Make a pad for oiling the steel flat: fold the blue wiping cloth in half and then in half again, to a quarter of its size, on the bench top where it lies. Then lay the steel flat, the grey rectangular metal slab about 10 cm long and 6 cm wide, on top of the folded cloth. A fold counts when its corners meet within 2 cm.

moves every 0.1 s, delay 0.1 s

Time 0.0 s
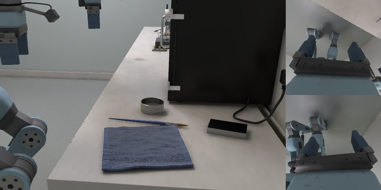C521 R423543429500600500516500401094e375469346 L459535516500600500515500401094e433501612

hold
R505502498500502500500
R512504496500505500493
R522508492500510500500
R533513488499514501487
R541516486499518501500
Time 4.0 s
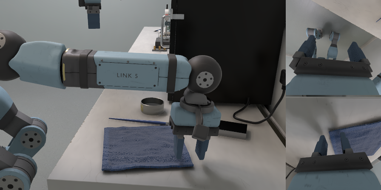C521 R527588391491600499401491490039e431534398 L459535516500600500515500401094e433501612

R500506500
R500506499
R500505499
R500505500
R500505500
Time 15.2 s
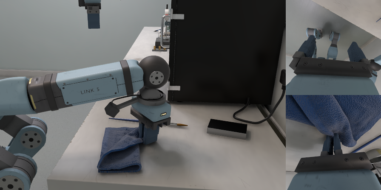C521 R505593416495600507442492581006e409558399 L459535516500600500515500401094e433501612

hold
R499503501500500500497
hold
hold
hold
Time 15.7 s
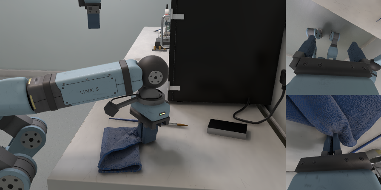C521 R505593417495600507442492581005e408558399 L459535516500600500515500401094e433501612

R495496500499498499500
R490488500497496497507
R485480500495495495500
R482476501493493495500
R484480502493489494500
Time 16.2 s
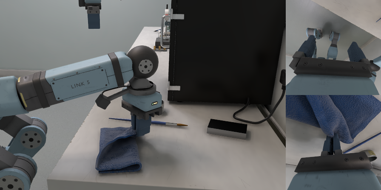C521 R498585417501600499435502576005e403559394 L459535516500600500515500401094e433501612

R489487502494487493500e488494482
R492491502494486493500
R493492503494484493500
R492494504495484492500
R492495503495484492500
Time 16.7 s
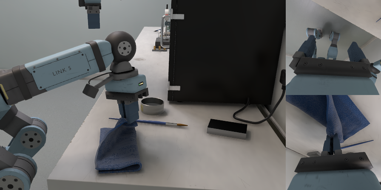C521 R494580419515598490419518556005e397556387 L459535516500600500515500401094e433501612

R492498504495484492500
R492499504496484491500
R492502504497484491500
R493503503498484491500
R493505504498484491500e482491483
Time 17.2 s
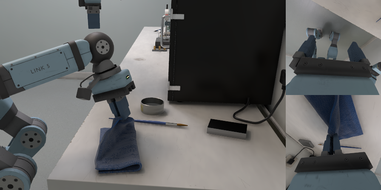C521 R489579421537593491411538525005e386553377 L459535516500600500515500401094e433501612

R493506504498484491500
R490507505498486491500
R487509506499489492500
R485511506500492493500
R484513506500494494500
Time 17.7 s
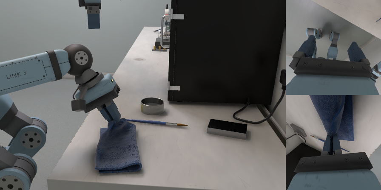C521 R484583424551586499414551503005e377550371 L459535516500600500515500401094e433501612

R484512507500495495500
R487510506500496495500
R492506503
hold
hold
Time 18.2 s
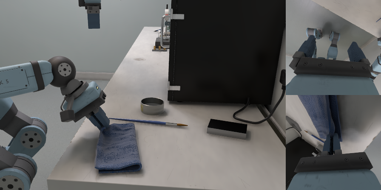C521 R477588427558582502418558497005e368550369 L459535516500600500515500401094e433501612

hold
hold
hold
R500500500500500500516
hold
hold
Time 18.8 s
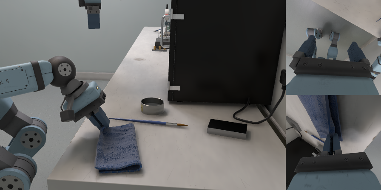C521 R477588427557582502418557497006e368550369 L459535516500600500515500401094e433501612

hold
hold
hold
R496494500
R492488500500499500500
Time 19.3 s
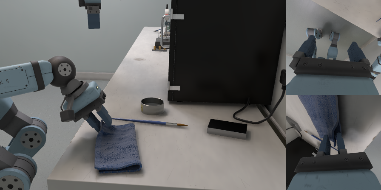C521 R477588427557582502418557497021e368550369 L459535516500600500515500401094e433501612

R492485501498496502500
R495486502496491503504e510482488
R499493503493483506500
R501499502489476509507
R502501502488472510500
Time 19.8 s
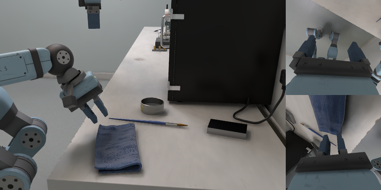C521 R474582428551586506417550476028e371543364 L459535516500600500515500401094e433501612

R502502502488472511503
R503503502488473511500
R504503502488472510503
R505503502488472510500
R506504502488472510503
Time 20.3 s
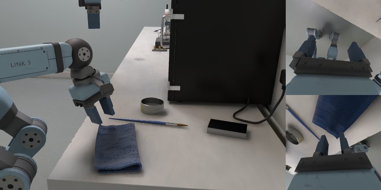C521 R476583429528596506437523426034e384535362 L459535516500600500515500401094e433501612

R506504502488472510500
R506503501488472510504
R506503501488473510500
R506503502488473510500
R506503501488474510500
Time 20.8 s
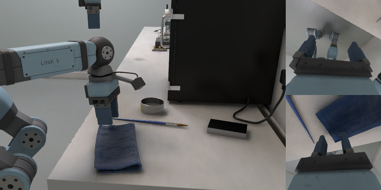C521 R479585430509599493482495402041e397535368 L459535516500600500515500401094e433501612

R505502501490478508500
R503501500495487505500
R501500500498496502503
hold
hold
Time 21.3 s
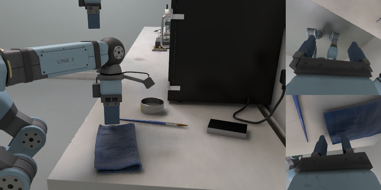C521 R481586430501598483510483402041e405535372 L459535516500600500515500401094e433501612

hold
hold
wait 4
R500507499
R501513499500501500500
R502514500
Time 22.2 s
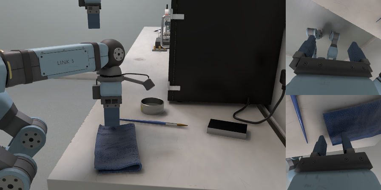C521 R481588430501598483510483402044e405536373 L459535516500600500515500401094e433501612

R502513500500501499495
R501508498
R501503496500501500486
R501502495
R501501495500500500490
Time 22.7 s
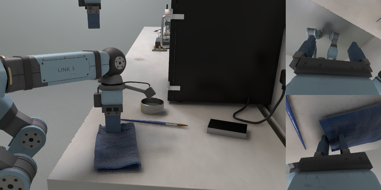C521 R482592429501598483508483402030e404537374 L459535516500600500515500401094e433501612

R501502495500499500490
R500502495500500500490
R500502494500500500490
R500502495
R500503497
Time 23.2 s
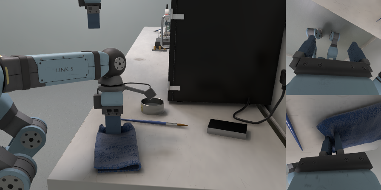C521 R482592426502598482508482402012e403536372 L459535516500600500515500401094e433501612

hold
hold
R500503500500500500494
R500503499500500500494
hold
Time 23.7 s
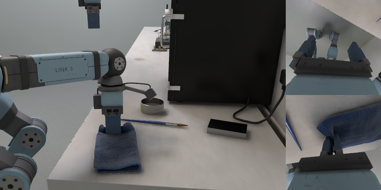C521 R482592425502598482508482402008e403536372 L459535516500600500515500401094e433501612

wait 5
R500497498504500501500
R500490494508500501500
R501481488511500501500
R501474485513500501500
R501475482515500501500
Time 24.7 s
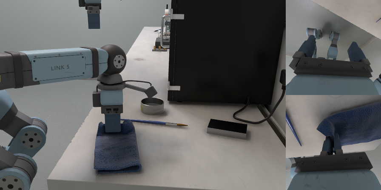C521 R483586421501600495508495400008e399531366 L459535516500600500515500401094e433501612

R502480480517500502500
R503485477517500502500
R503489475517500502500e487484486
R502494473517500502500
R502498472518500501500
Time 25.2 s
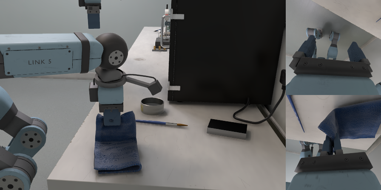C521 R483577411498597523508523403008e393524360 L459535516500600500515500401094e433501612

R502504475518500502500
R503507477516500502500
R502510480514500501500
R502511481512500501500
R501513483509500501500
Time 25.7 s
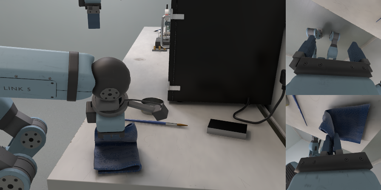C521 R484579397496585553507553415008e388524358 L459535516500600500515500401094e433501612

R501514485507500501500
R501513487506500501500
R501510489505500500500
R501506494
hold
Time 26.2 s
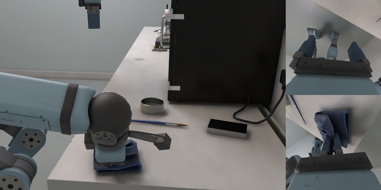C521 R485586389495577564506564424008e389529361 L459535516500600500515500401094e433501612

R500500500
hold
R500500500500500500513
hold
hold
hold
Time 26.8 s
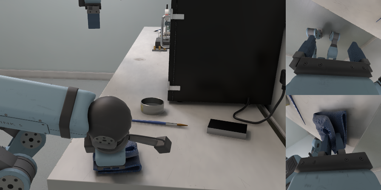C521 R485586388495577564507564424021e389529361 L459535516500600500515500401094e433501612

hold
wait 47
R500500497494500500500
R500500495489501499500
R501499494486500499500
R501500493484500499500
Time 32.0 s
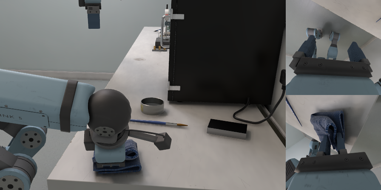C521 R485586387496583555506555417021e389527360 L459535516500600500515500401094e433501612

R501500491484500498500
R500500490484500498500
R501497488484500499500
R501493487484500499500
R501486491485500498500
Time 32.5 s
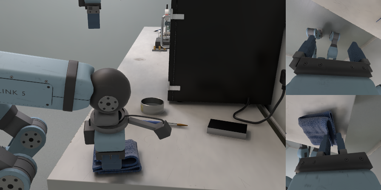C521 R486585381498597524508524403021e389520356 L459535516500600500515500401094e433501612

R500480494486500499500
R500480496489500499500
R501485497492500499500
R501492498495500500500
R500497499
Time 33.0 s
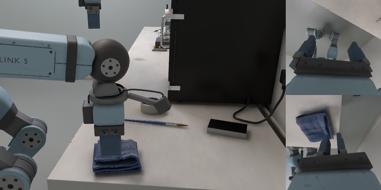C521 R486576378500600506508506400021e389515355 L459535516500600500515500401094e433501612

hold
hold
R506501505500501499503
R514501511500503498512
R524500517499504497500
R533499523499505495521
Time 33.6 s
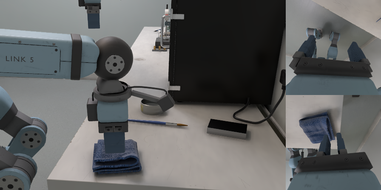C521 R490576381502600505505505400032e394520358 L459535516500600500515500401094e433501612

R538500527499507494500
R541500529498507494510
R542500530498507494500e533514528
R542500530498507494509
R542500529498507493500
